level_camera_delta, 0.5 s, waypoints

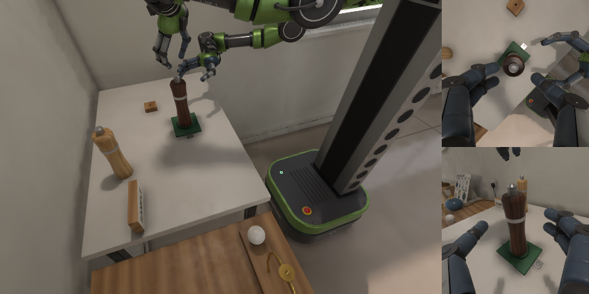R -118 392 731, -49 9 -87, -87 0 49, 82, tips 0 -49 145, 12 49 147, -12 49 146. L -154 293 656, -19 97 15, 61 0 80, 46, tips 0 32 145, 12 -31 147, -12 -31 146. Base. Camera 564, -2 73 68, 100 3 0

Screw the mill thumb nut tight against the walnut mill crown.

done
